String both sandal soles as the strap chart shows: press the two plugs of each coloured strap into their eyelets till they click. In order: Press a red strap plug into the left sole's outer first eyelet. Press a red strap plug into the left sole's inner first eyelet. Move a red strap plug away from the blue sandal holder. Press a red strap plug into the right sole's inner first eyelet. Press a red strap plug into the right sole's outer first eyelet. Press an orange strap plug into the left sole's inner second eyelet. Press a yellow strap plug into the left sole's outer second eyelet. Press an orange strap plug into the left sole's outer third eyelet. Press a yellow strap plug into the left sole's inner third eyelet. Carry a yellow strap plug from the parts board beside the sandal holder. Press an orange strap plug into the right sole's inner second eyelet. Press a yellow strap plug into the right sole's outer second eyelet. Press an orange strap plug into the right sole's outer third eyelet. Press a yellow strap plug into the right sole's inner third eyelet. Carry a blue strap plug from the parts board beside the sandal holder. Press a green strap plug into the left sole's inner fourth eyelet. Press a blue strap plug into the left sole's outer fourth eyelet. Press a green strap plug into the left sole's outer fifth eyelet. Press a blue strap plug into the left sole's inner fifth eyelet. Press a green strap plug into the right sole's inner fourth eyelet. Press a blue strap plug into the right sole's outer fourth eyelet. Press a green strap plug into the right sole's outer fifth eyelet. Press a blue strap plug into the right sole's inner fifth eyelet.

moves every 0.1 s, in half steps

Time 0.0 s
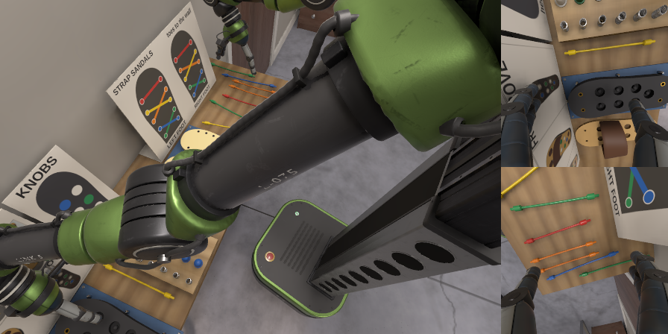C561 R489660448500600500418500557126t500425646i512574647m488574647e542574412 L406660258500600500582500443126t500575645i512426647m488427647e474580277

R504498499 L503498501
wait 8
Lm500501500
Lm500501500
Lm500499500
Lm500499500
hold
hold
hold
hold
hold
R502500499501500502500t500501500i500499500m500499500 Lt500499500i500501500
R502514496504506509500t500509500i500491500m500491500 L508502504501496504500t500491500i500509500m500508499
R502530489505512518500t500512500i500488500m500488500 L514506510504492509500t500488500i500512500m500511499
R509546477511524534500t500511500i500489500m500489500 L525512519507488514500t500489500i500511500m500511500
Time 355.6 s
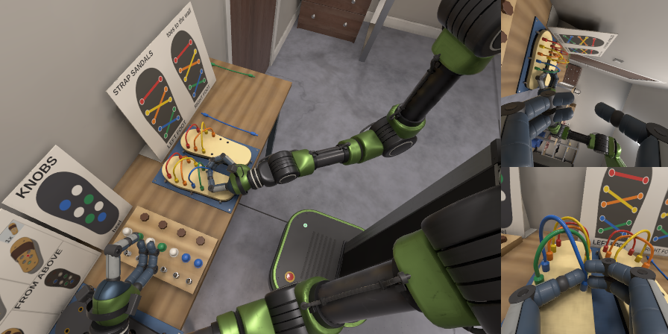C561 R470678348412523541536476590002t500491628i512509630m488511630e608656366 L447633284517509598480403512026t500522629i512479631m488479631e524647251

R511496498t500490501i500509500m500507501
R517496496t500495501i500507500m500504501
R525494490i500502500
R536492485
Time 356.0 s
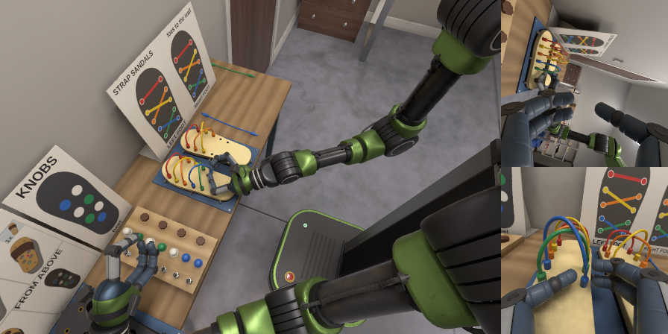C561 R472677347412523541536476590018t500482630i512518631m488517631e609656367 L447633283517509598481403512026t500522629i512479631m488479631e524647251

R547484480
R553472479
R538442491499506503500
R514412510498510504500
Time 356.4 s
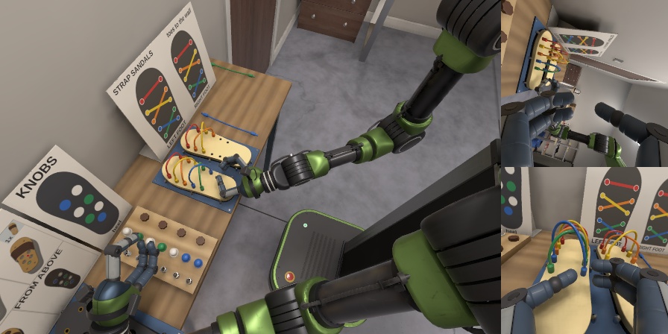C561 R479673343412523542536476590018t500482630i512517630m488517631e615655369 L447633283517509598481403512026t500522629i512479631m488479631e524647251

R482394534497516507500
R454396550498516504500
R430412561499518503500
R412430566502518499500
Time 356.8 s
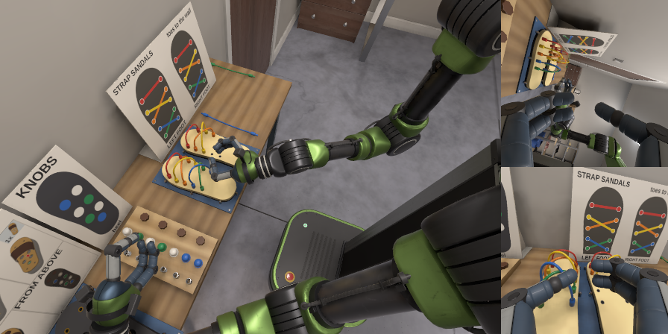C561 R473656351416521549545478587018t500482630i512517630m488517631e609656367 L447633283517509598481403512026t500522629i512479631m488479631e524647251

R396456568504518495500
R391478567506516494500
R400492563506514494500
R417494556507512496500
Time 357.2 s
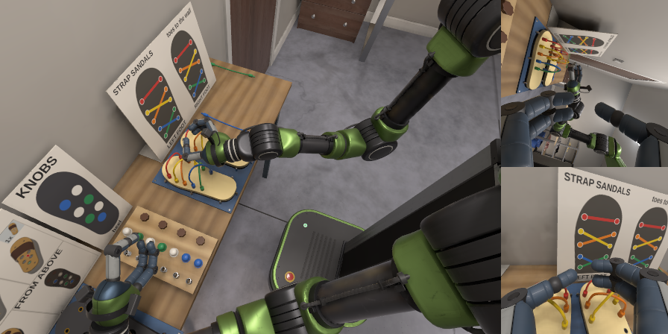C561 R457651361421522557552475582018t500482630i512517630m488517631e590655362 L447633283517509598480403512026t500522629i512479631m488479631e524647251

R438496544505510497500
R457498534505506497500
R477500520
hold
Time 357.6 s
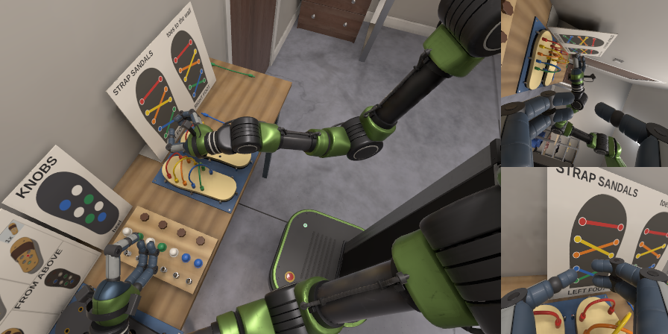C561 R446651368425522562556471578018t500482630i512517630m488517631e581653361 L447633283517509598480403512026t500522629i512479631m488479631e525647251

R499498503
hold
hold
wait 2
B498496500
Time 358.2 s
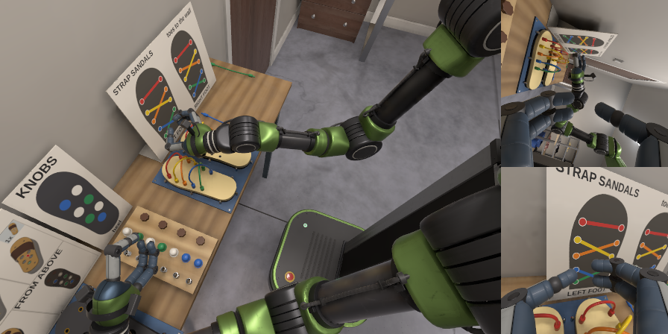C561 R446651369425522562555470578018t500482630i512517630m488517631e581653361 L447633283517509598480403512026t500522629i512479631m488479631e525647251

B494486500
B489471500
B483457500
B479448499
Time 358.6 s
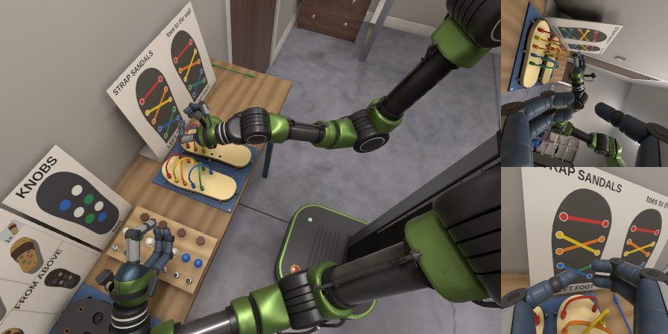C561 R455651378425522562555470578018t500482630i512517630m488517631e589653369 L456633293517509598480403512026t500522629i512479631m488479631e533647259

B478445499
R504498499500500500500 B480448500
B483457500
B488470500
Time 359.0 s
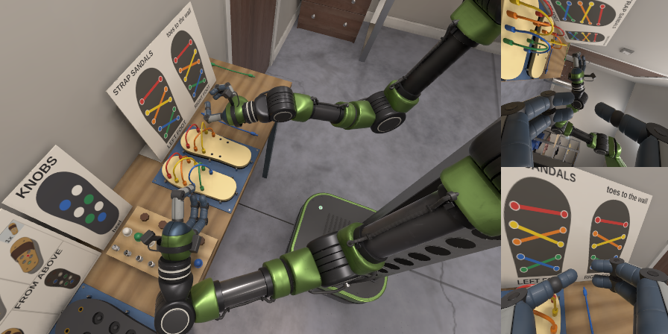C561 R471650395425522562556471578018t500482630i512517630m488517631e604653386 L472632310517509598481403512026t500522629i512479631m488479631e548647275

R496500493 B494485500
hold
hold
hold
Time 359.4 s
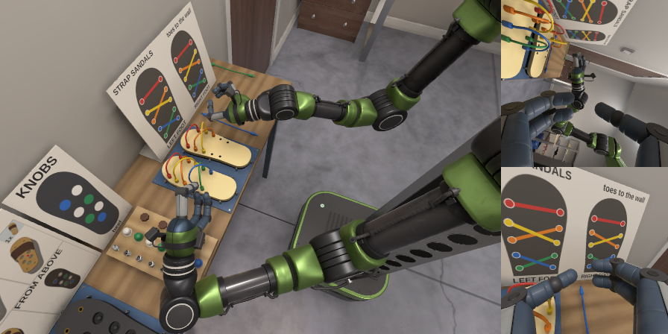C561 R471651396425522562555470578018t500482630i512517630m488517631e607653388 L473633311517509598480403512026t500522629i512479631m488479631e550647278

hold
hold
hold
hold
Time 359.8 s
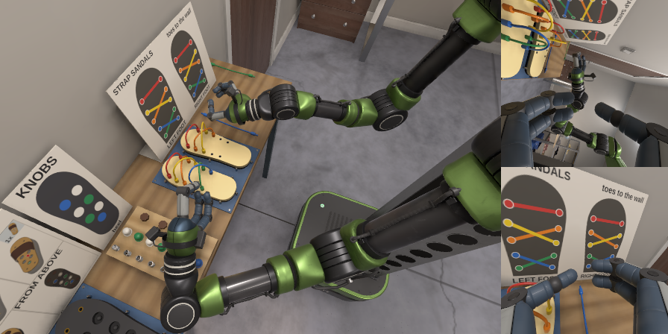C561 R472650396425522562556470578018t500482630i512517630m488517631e607653388 L474632311517509598481403512026t500522629i512479631m488479631e550647278

hold
R504512524491502490500t500498500i500502500m500502500 L493492478499494503500
R507526553481506479500t500490500i500510500m500510500 L487484456502488506500
R512542593467512462500 L479474425502478511500
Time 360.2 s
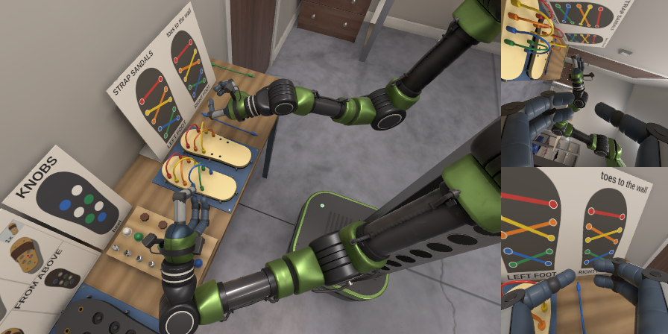C561 R472653401428531562555471578027t500477630i512521631m488521631e606653389 L472631307513509599482402511026t500522629i512479631m488479631e550647277

R514552618458514451500 L472470405505472514500
R522556632452514443500i500503500 L471470404502472513500
R527558636449510443500 L473472414502476513500
R533558639448508444500 L481476436501482509500
